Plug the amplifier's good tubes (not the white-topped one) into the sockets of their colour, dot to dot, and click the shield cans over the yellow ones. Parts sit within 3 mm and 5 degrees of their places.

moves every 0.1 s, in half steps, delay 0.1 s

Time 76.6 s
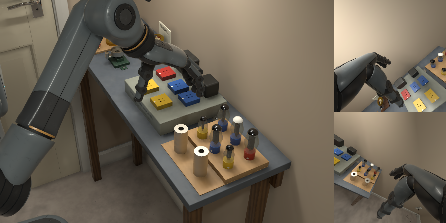C539 R500637432501600500593499537096t517487622i529606624m506607625r482607621e426648376 L500634540500600500407500463096t517513622i529394623m506393625r482393621e410609586

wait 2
Rr501490501
Rr504458495
Rr505437468
Rr504447448
Rr501475453
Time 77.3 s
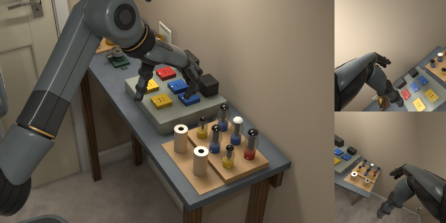C539 R500637432501600500593499537096t517487622i529606624m506607625r486565615e426648376 L500634540500600500407500463096t517513622i529394623m506393625r482393621e410609586

hold
hold
R502502502r500500497 L498500504
R516514512500494500500t500506502i499494501m500494500 L488496520
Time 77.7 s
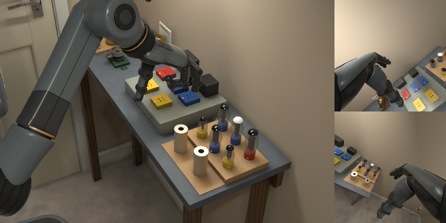C539 R500637432501600500593499537096t517487622i529606624m506607625r487540568e426648376 L500634540500600500407500463096t517513622i529394623m506393625r482393621e410609586

R534530524500486500500t500511502i499489501m500488500 L474492542
R550544538500478500500t500512502i499489501m500488500 L462490562
R560554546500474500500t500512500i499488500m500488500 L455488578
R564560550500472500500t500510500i499488500m500488500 L451486584
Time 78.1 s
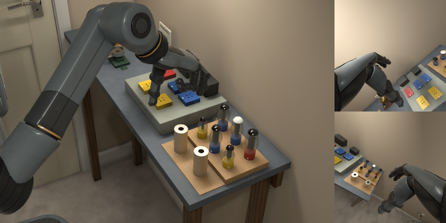C539 R507643437500600500589500545083t517497624i528596625m506597625r487540567e428645377 L495633547500600500407500463096t517513622i529394623m506393625r482393621e405610593

R566560551502472500500t500509500i499489500m500488500 L449486582
R568560547502472498500t500511500i499489500m500488500 L449486582
R568560547502474498500t500510500i500496500m500494500 L449484582
R570560551502472498500t500509500i500495500m500495500 L451484582
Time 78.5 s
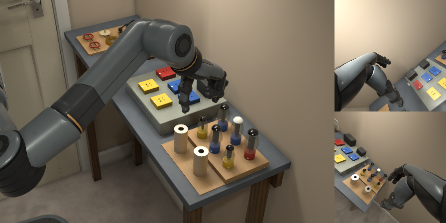C539 R521656446500600499578501562057t517509624i527582625m506582625r487540567e435638381 L485630565500600500407500463096t517513622i529394623m506393625r482393621e392611604

R570560553502472498500t500501500 L451486582
R568560553502472498500t501513498i499489499m500490498r500500498 L453486580
R568560551502472498500t500502500i500498500m500498500r500501500 L455488574
R568560551500472498500t500513498i500494499m500494499r500500499 L464490556
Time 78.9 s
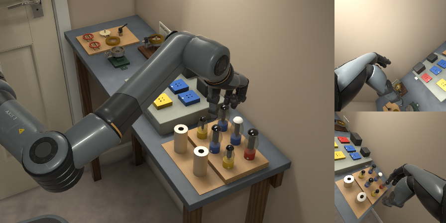C539 R535669456500600500564500577043t517517624i526576625m506576624r487540566e449649393 L475627583500600500407500463096t517513622i529394623m506393625r482393621e378613610

R566560551500472498500t499496500i500504500m500503501r500500501 L474494540
R564556547500474498500 L488496520
R558550542500476500500
R542538534500482498500
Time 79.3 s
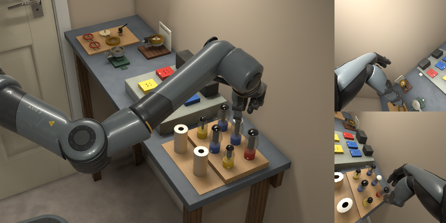C539 R550682466500600500548500588037t517521623i526575624m506575624r487540566e461655410 L469625592500600500407500463096t517513622i529394623m506393625r482393621e370614612

R528524524500488498500
R516512514500492498500
R508508508
hold
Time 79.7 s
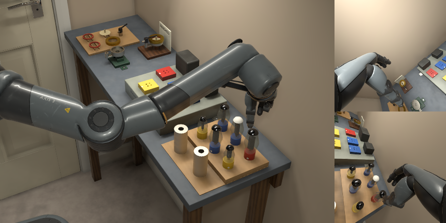C539 R557688471500600500538500592041t516518623i526576624m506576625r487540566e466654423 L469625592500600500407499463096t517513622i529394623m506393625r482393621e371614612

L500500500
hold
hold
hold
R502518498
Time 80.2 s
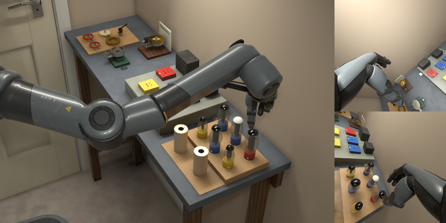C539 R557689471500600500538500593041t516518623i526576624m506576625r487540566e467654424 L469625592500600500407499463096t517513622i529394623m506393625r482393621e371614612

R506536498
R506546498
R504546498
R502546498
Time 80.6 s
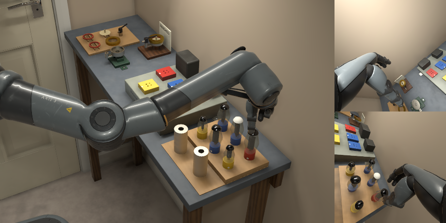C539 R558695471500600500538500593041t516518623i526576624m506576625r487540566e467656425 L469625592500600500407499463096t517513622i529394623m506393625r482393621e371614612

R500542500t500502500i500498500m500498500
R500538500t501505500i500499500
R500532500t500501500i500499500
R500518500t500504500i500498500m500498500
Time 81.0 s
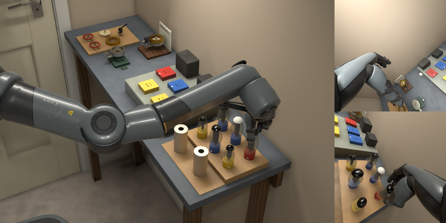C539 R558704471500600500538500593039t517520623i526575624m506575625r487540566e466659426 L469625592500600500407499463096t517513622i529394623m506393625r482393621e371614612

Rt500499500i500499500m500500499
Rm500501500
Rt500501500i500498500m500497500
Rt500504500i500496500
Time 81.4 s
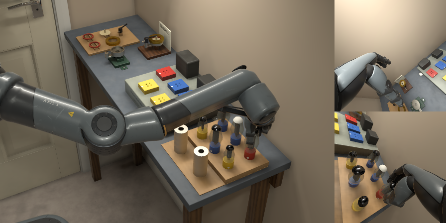C539 R558707471500600500538500593036t517521623i526574624m506574624r487540566e466660426 L469625592500600500407499463096t517513622i529394623m506393625r482393621e371614612

Rm500495500
Rt500499500i500496500m500495500
Rt501506499m500497499
Rt502523494i499491498m500491497r500500498
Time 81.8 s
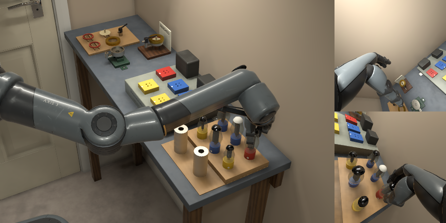C539 R558706471500600500538500593032t517522624i526571625m506570625r487540566e466660426 L469625592500600500407499463096t517513622i529394623m506393625r482393621e371614612

Rt504538486i499485495m500486493r500500497
Rt504540484i499481494m500483493
Ri498479494m500481492r500500497
Rm500480492r500500497
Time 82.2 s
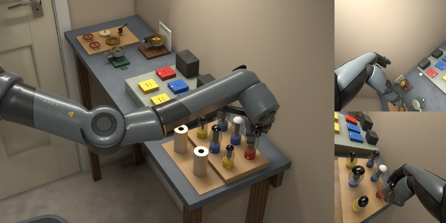C539 R558706471500600500538500593028t516525623i526570624m506570624r487540564e466660426 L469625592500600500407499463096t517513622i529394623m506393625r482393621e371614612

hold
Rt506538484r500500497
hold
R500498500
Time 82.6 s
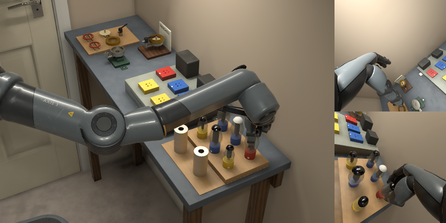C539 R558706471500600500538500593028t515525623i526570625m506570624r487540560e466660426 L469625592500600500407499463096t517513622i529394623m506393625r482393621e371614612

R500486500t507538484r500501498
R500468500
R500450500
R500440500i498479493r500501499
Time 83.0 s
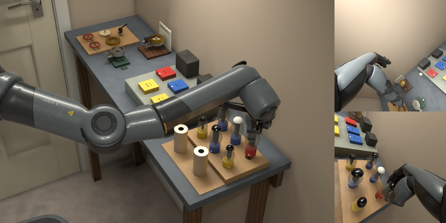C539 R558702471500600500538500593028t516525623i526570625m506570624r487541558e466659426 L469625592499600500407499463096t517513622i529394623m506393625r482393621e371614612

R498434500
R498432500
R500444500
R500460500
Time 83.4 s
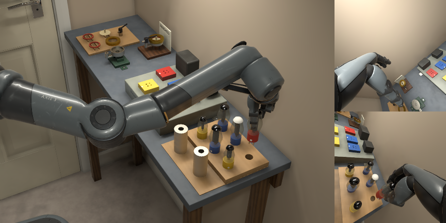C539 R558688471500600500538500593028t516525623i526570625m506570624r487542557e467654425 L469625592500600500407499463096t517513622i529394623m506393625r482393621e371614612

R500478500
hold
hold
hold
R496474506e502484496
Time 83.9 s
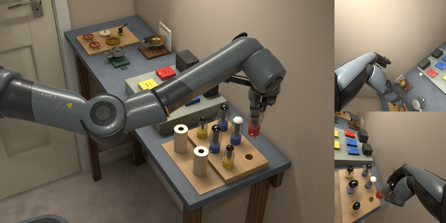C539 R558684471500600500538500592028t516525623i526570625m506570624r487542557e468652426 L469625592500600500407499463096t517513622i529394623m506393625r482393621e371614612

R488450516500502500500
R470450540500508500500
R451468568502514502500
R443486582502518500500
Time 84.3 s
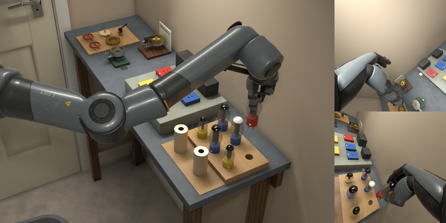C539 R555677475500600500540500592028t516525623i526570625m506570624r487542557e467650424 L469625592499600500407499463096t517513622i529394623m506393625r482393621e371614612

R439498588500518500500
R439504588500518500500
R439504588502518500500t508538484r500501499
R439502588502518502500
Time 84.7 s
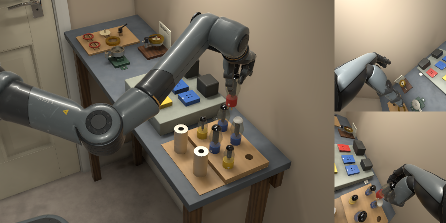C539 R543675494500600500552499585028t516525623i526570625m506570624r487542557e465655420 L469625592499600500407499463096t517513622i529394623m506393625r482393621e371614612

R439502590502518502500
R439502590502518500500
R439504588502518500500e506510534
R441504588502518500500e508504540
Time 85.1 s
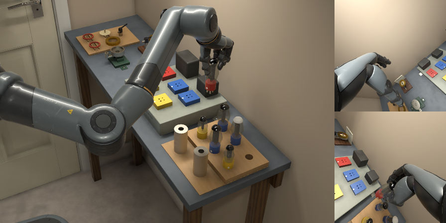C539 R531676513500600502563499578028t518525623i526570625m506569624r486543556e466658425 L469625592499600500407499463096t517513622i529394623m506393625r482393621e371614612

R441502588502518500500
R439502588500518500500
R439502588500518498500
R439504588502518498500t504538484
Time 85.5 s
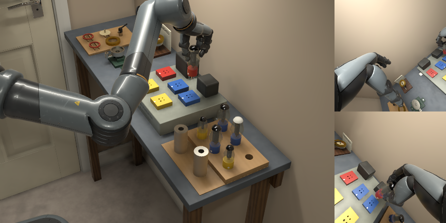C539 R518677533500600502573498569028t519525623i526570625m506569624r486543556e468660436 L469625592499600500407499463096t517513622i529394623m506393625r482393621e371614612

R441502586502518500500
R445504580500516500500
R449506574500514500500
R462516556502512498500
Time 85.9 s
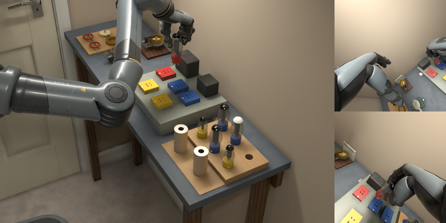C539 R506677551501600503581497559028t518525623i526570625m506569624r486543556e468660451 L469625592499600500407499463096t517513622i529394623m506393625r482393621e371614612

R476526536502508498500
R488532518
R494528506
R498522502
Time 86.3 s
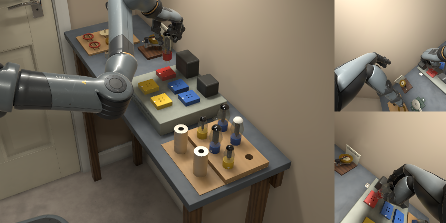C539 R500682561502600503584496553028t518525623i526570625m506569624r486543556e466662459 L469625592500600500407499463096t517513622i529394623m506393625r482393621e371614612

R498518500
R500514500500502500500
R500508500
R500504500
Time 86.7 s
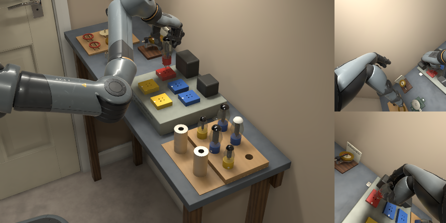C539 R500687561502600503585496553028t518525623i526570625m506569624r486543556e465664459 L469625592500600500407499463096t517513622i529394623m506393625r482393621e371614612

hold
hold
Rt503538484
hold
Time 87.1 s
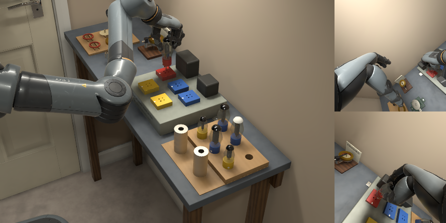C539 R500687561502600503585496553028t518525623i526570625m506569624r486543556e465664459 L469625592500600500407499463096t517513622i529394623m506393625r482393621e371614612

hold
R496504500498494500500
R494508502498488500500e504492494
R496510502e502496494
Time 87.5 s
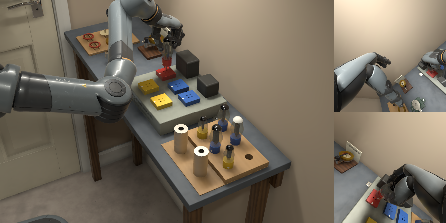C539 R500688561502600503584497554028t515525623i526570625m506569625r486543556e465664459 L469625592500600500407499463096t517513622i529394623m506393625r482393621e371614612

R498508500
R500510500500500500500
R500510500
R500510500t507538484
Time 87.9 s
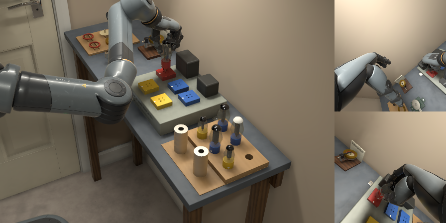C539 R499690561502600502582497557028t515525623i526570625m506569625r486543556e465664458 L469625592500600500407499463096t517513622i529394623m506393625r482393621e371614612

R498510500
R500510498
R500510498
R500508500
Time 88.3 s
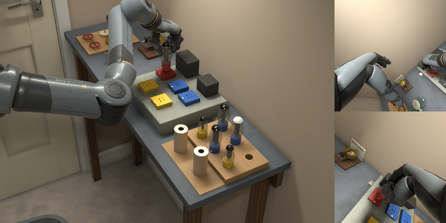C539 R499692561502600502582497557028t516525623i526570625m506569625r486543556e465665458 L469625592500600500407499463096t517513622i529394623m506393625r482393621e371614612

hold
R498500500
hold
hold
R500504500500504500500
